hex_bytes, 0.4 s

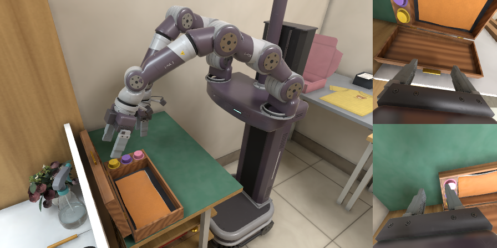R -192 565 812, -12 99 -7, 51 0 -86, 48. L -229 446 557, -40 89 -23, 52 1 -86, 85. Base. Camera 710, 0 55 84, 100 -1 0

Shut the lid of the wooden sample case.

8FF6B26F48008008007BF7B17AC7FB800800800190800800800
